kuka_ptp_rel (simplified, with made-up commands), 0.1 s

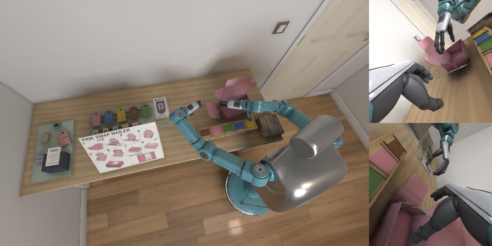R joints 94 -8 -62 86 33 -86 13, 585 135 133, 43 -17 -89, 55 83 11, 96, tips 15 -12 123, 21 106 124, 4 106 125. L joints 81 36 -4 50 84 -101 -66, 648 354 119, 17 -37 -91, -35 84 -41, 57, tips 15 -11 124, 21 -82 125, 4 -83 125. Torso joints 154. Base. Camera 166 669 1151, 37 -18 -91, -38 -92 2

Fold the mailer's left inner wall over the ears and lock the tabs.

R: PTP_REL {A1 0.90, A2 2.06, A3 -1.14, A4 1.24, A5 2.22, A6 0.23, A7 2.75}
L: PTP_REL {A1 -0.70, A2 -0.08, A3 0.26, A4 0.40, A5 0.38, A6 -0.10, A7 -0.28}
L: GRIP(56.5)
